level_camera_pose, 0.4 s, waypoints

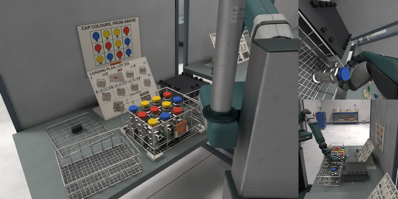R 408 536 1255, 37 92 16, -40 0 92, 43, tips 15 17 125, 24 75 126, 6 75 125. Base. Camera 1443, -3 46 89, 100 6 0
R602634564537592516460500592043t500500500i500500500m500500500 B500500500

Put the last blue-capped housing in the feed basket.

R602636564537592517460500591026t500506499i499495499m500497499
